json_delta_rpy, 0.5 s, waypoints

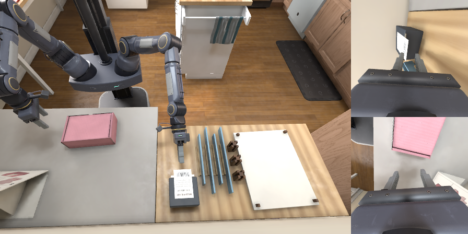R 522 -192 172, 0 0 -100, 97 23 0, 60. L 774 373 86, 90 -7 -43, -44 1 -90, 30. Base. Camera 996 295 839, -50 11 -86, 18 98 2

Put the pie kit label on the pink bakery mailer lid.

{"right": {"rotation": {"roll": -0.1, "pitch": -0.2, "yaw": -0.1}}, "left": {"position": {"x": -2.3, "y": -1.6, "z": 20.0}, "rotation": {"roll": 0.8, "pitch": -5.5, "yaw": -3.0}}, "base": {"forward": -0.1, "left": 0.2, "turn_left": 0.0}}
